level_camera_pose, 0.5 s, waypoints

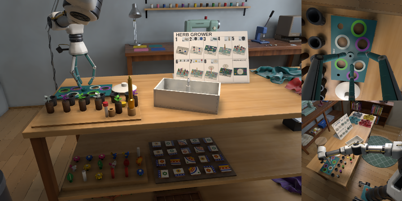R -342 345 992, 0 100 0, 30 0 95, 43, tips 0 -28 199, 24 14 199, -24 14 199. Base. Camera 408, -1 41 91, 100 2 0
R415586498500600500530500595043t500500500i500500500m500500500 B500500500

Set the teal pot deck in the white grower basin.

R415593497i500500501
